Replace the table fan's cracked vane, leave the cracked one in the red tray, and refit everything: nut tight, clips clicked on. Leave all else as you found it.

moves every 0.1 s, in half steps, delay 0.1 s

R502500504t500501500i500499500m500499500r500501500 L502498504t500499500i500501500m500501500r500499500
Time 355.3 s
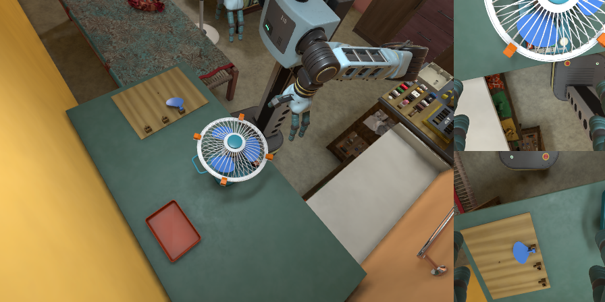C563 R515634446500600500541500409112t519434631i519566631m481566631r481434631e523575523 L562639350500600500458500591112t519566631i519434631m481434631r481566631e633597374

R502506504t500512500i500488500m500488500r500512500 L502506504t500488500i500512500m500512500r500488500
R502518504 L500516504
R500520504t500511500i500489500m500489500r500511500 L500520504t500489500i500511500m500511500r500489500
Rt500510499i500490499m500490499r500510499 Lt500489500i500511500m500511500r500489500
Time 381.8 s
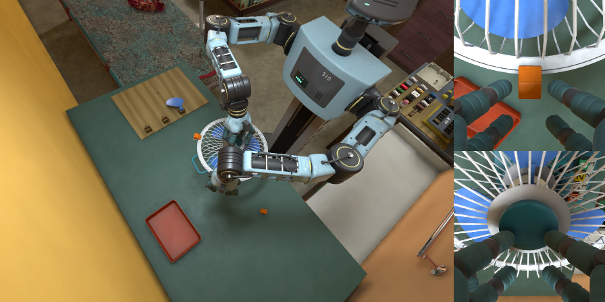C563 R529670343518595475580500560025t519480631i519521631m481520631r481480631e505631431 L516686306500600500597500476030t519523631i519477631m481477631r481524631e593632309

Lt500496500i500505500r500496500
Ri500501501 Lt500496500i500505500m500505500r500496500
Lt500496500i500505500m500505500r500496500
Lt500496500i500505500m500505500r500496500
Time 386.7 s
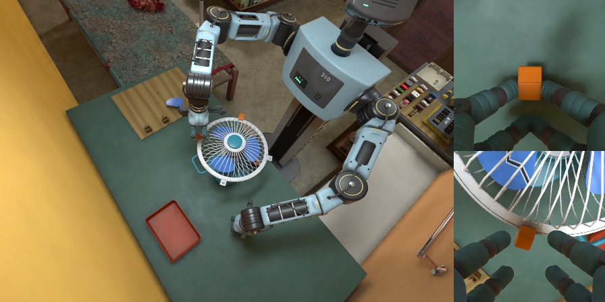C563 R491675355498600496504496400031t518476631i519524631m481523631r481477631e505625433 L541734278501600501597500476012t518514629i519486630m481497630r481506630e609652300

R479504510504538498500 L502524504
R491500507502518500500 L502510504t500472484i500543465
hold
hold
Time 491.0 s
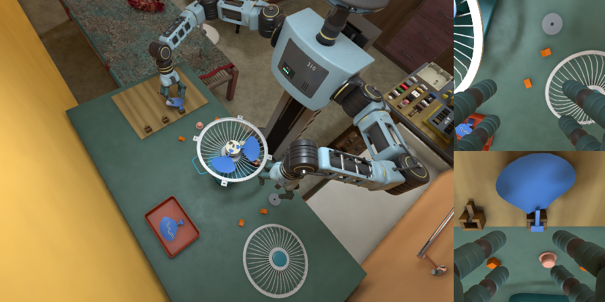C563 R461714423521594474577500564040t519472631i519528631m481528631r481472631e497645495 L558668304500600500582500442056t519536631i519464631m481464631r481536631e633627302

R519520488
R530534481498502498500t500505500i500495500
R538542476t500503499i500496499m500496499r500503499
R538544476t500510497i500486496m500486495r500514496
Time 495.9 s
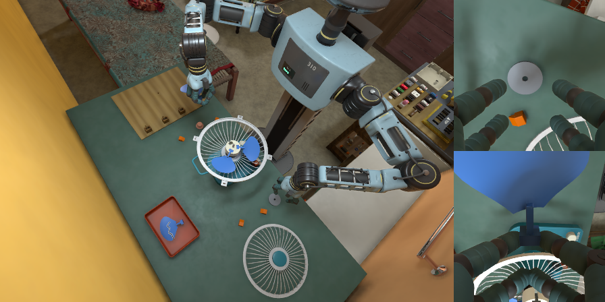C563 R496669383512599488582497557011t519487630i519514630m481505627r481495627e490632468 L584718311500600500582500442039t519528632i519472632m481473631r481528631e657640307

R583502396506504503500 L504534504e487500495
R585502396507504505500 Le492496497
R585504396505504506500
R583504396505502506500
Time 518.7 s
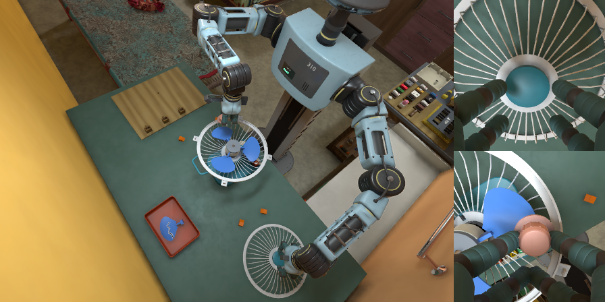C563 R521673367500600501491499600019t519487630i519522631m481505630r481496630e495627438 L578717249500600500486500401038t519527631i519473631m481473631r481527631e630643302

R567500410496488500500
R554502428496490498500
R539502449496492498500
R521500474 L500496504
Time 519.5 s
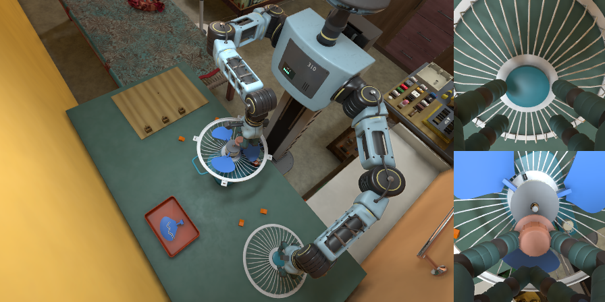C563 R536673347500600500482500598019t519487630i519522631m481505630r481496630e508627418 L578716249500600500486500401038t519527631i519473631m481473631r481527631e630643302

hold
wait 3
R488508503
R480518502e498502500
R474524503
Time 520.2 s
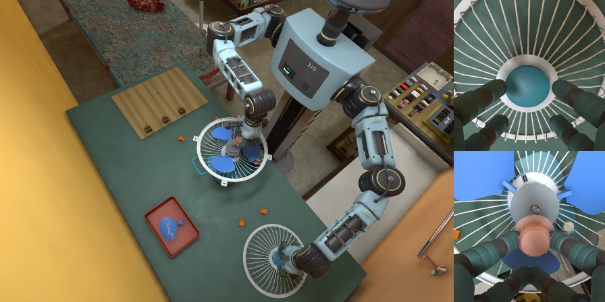C563 R535674347500600500482500598019t519487630i519522631m481505630r481496630e508627418 L578716249500600500486500401038t519527631i519473631m481473631r481527631e630643302

R476524503
R484520502500500502500
R492516503
R498514502
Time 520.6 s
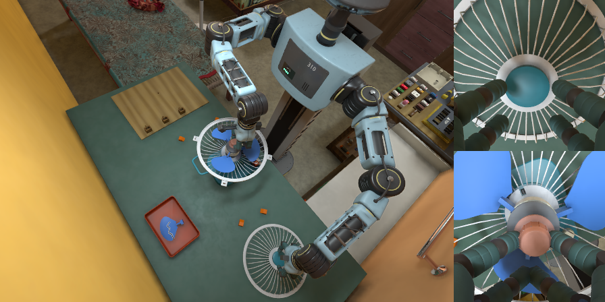C563 R531678346500600500482500598019t519487630i519522631m481505630r481496630e507628419 L578716249500600500486500401038t519527631i519473631m481473631r481527631e630643302

R500512504
R500514504
R500516502
hold
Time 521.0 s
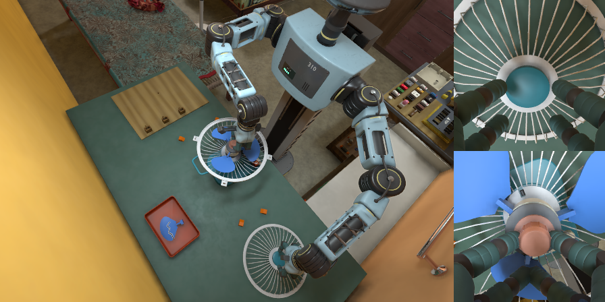C563 R531680346500600500482500598019t519487630i519522631m481505630r481496630e507630419 L578716249500600500486500401038t519527631i519473631m481473631r481527631e630643302

R498504504
hold
hold
R495504494500550498500
R493504487500598498500
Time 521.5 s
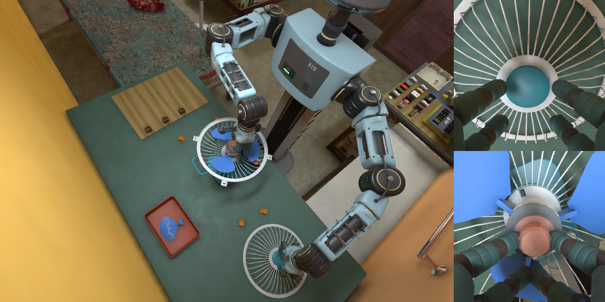C563 R531681346499600500482500598019t519487630i519522631m481505630r481496630e507630419 L578716249500600500486500401038t519527631i519473631m481473631r481527631e630643302

R488504483500634498500e514498482
R484504484500644500500e513496487
R481504488500648500500e509494491
R479504490500648500500e507498493
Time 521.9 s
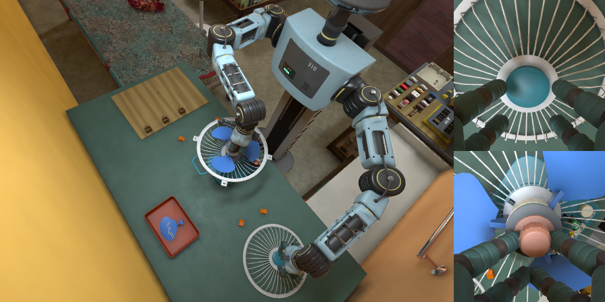C563 R530681343500600500548500588019t518487630i519522631m481505630r481496630e508630417 L578716249500600500486500401038t519527631i519473631m481473631r481527631e630643302

R475504497498646500500e502496498
R476504501498646500500
R477504507498648500500
R477504511500648500500
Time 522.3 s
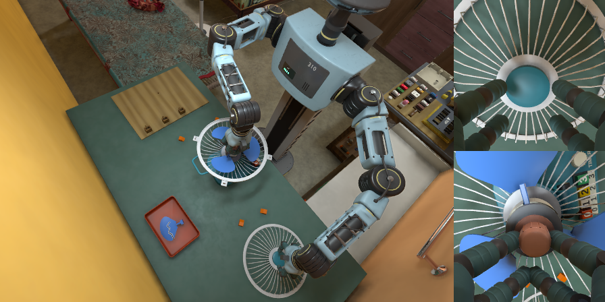C563 R526681342500600500598500518019t519487630i519522631m481505630r481496630e509629417 L578716249500600500486500401038t519527631i519473631m481473631r481527631e630643302

R480504516500648500500e489494513
R482504520500646500500
R488504521500646502500
R493504525500646502500
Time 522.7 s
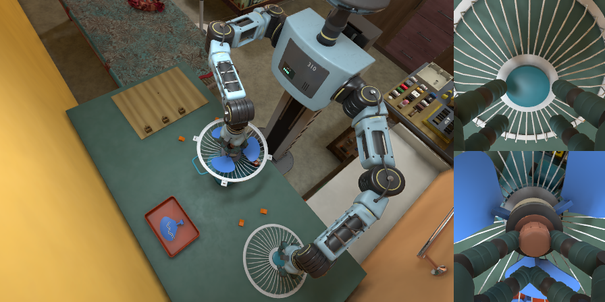C563 R522681344501600500576500435019t519487630i519522631m481505630r481496630e507628419 L578716249500600500486500401038t519527631i519473631m481473631r481527631e630643302

R497504525500648502500e488492517
R503504526498648500500e486490520
R507504523500648500500e490488517
R512502521500648500500e493490513
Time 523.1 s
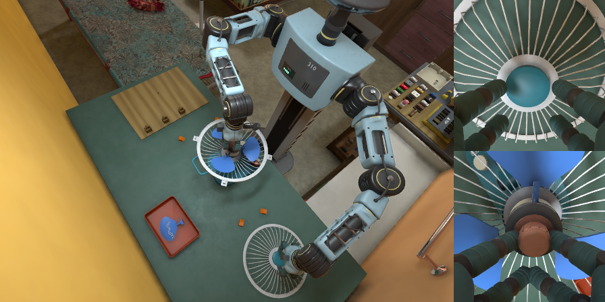C563 R522681348500600500498500400019t519487630i519522631m481505630r481496630e504627423 L578716249500600500486500401038t519527631i519473631m481473631r481527631e630643302

R516502518500648500500e497490506
R520502514500648502500e500488504
R521502508500648502500e504486500
R523502504500648500500e507488493
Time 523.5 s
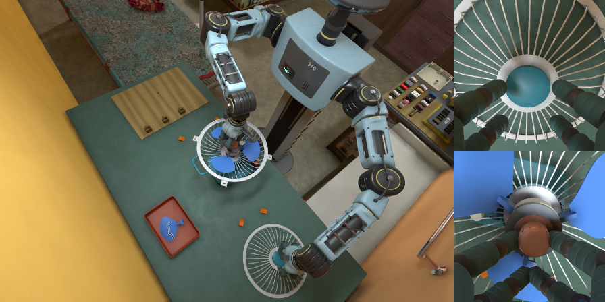C563 R524681351500600500421500439019t519486630i519522631m481505630r481496630e503624425 L578716249500600500486500401038t519527631i519473631m481473631r481527631e630643302

R522502498500648500500e511488489
R519502494500648500500e513488487
R519502488500648500500e516488482
R515502486500640500500e516490482
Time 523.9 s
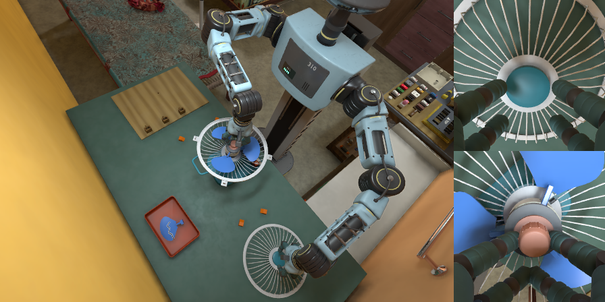C563 R529681351500600500403500523019t518486630i519522631m481505630r481496630e504622424 L578716249500600500486500401038t519527631i519473631m481473631r481527631e630643302

R509502489500598500500
R504502496500550500500
hold
hold
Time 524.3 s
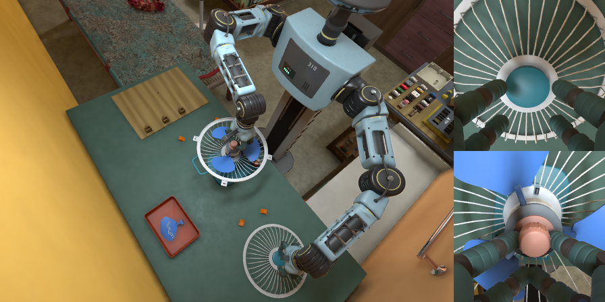C563 R531681349500600500435500576019t518487630i519522631m481505630r481496630e506620421 L578716249500600500486500401038t519527631i519473631m481473631r481527631e630643302

R498502502500502500500
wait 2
Rt500524487i499462479m500468475r500532475
Rt500509497i500486496m500488494r500512494
Rt500499500i500501500m500501500r500499500
Rt500497500i500503500m500503500r500497500
Rt500495500i500505500m500505500r500495500
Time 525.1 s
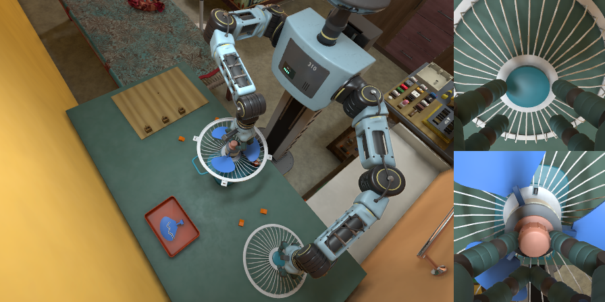C563 R531681349500600500437500578021t518486630i519523631m481506630r481494630e506620421 L578716249500600500486500401038t519527631i519473631m481473631r481527631e630643302

Rt500485500i500514500m500519500r500481500
Rt500483501i500516500r500481501
Rm500515501
Rt500498500i500501500r500492500
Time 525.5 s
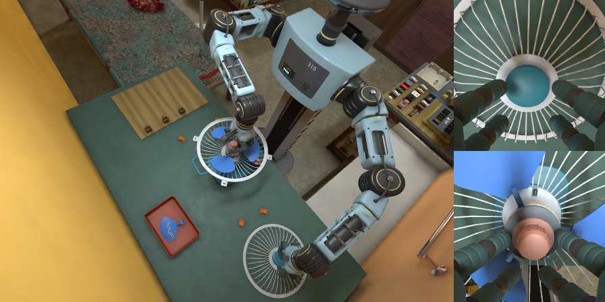C563 R530681349500600500437500578044t518473631i519533631m481520631r481481631e506621421 L578717249500600500486500401038t519527631i519473631m481473631r481527631e630643302

Rt500503500i500493500m500504500
Ri500489500m500502500
hold
R498498504500492500500t500501500
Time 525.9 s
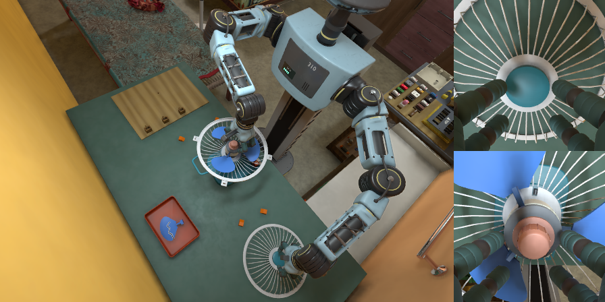C563 R530681349500600500437500578045t518471631i519533631m481527631r481473631e506620421 L578716249500600500486500401038t519527631i519473631m481473631r481527631e630643302

R493496513500450500500
R484494520500404500500
R480494520500370500500e486508518
R478498517500358500500e489510511
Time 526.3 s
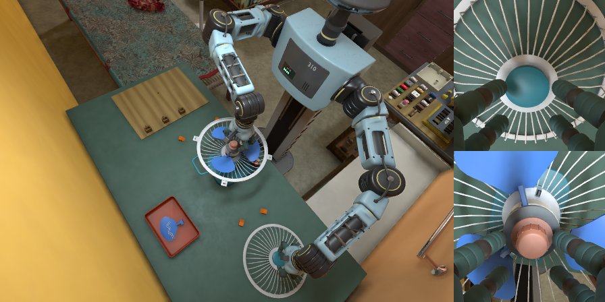C563 R529681350500600500419500559040t518472631i519528631m481527631r481473631e505621423 L578717249500600500486500401038t519527631i519473631m481473631r481527631e630643302

R477498509500356500500e493510507
R478500500500356500500t500501500r500501500
R479498494500356500500t500508498i500488497m500488497r500512497
R481500492500354500500t500504500i500497500m500497500r500503500
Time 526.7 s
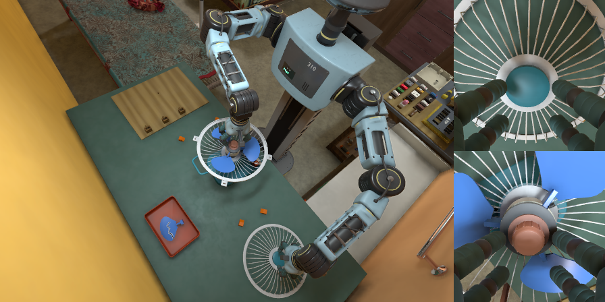C563 R525680351500600500403500477039t518472631i519528631m481527631r481473631e503623425 L578716249500600500486500401038t519527631i519473631m481473631r481527631e630643302

R485500488500354500500t500511497i500484495m500483495r500517495e507514487
R486500485500354500500t500499501i500502501m500503501r500497501e509510487
R492498483500354500500e512508483
R498498480500354500500t500496501i500506502e514512480
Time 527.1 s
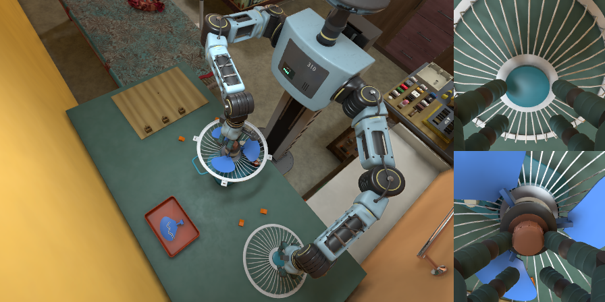C563 R522681349500600500457500410023t518479630i519519629m481516629r481484629e504626423 L578716249500600500486500401038t519527631i519473631m481473631r481527631e630643302

R504498479500354500500e517510476
R508500481500354500500i500502501e518508478
R512500485500356500500e518506478
R517500486498356500500e516508478
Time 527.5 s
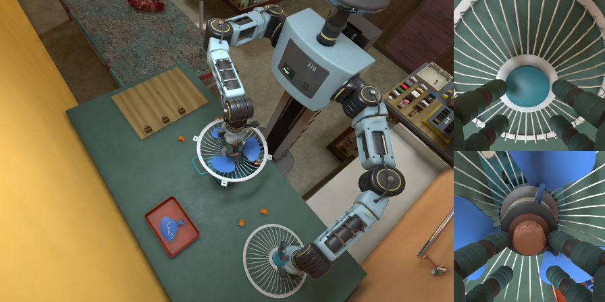C563 R522680345500600500543500410033t518476631i519524631m481524631r481476631e506627420 L578717249500600500486500401038t519527631i519473631m481473631r481527631e630643302

R519498490498354500500e512508485
R522498496500354500500e511508489
R522498502500354500500e509506489
R523500506500356500500e505506493
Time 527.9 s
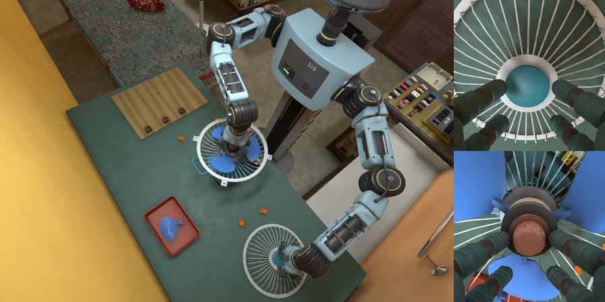C563 R525680342500600500597500476033t518475631i519525631m481524631r481476631e508628417 L578716249500600500486500401038t519527631i519473631m481473631r481527631e630643302

R523498510500356500500e502506498
R522498514500354500500e498506502
R518498518500354500500e495504507
R515500523500354500500e493504507
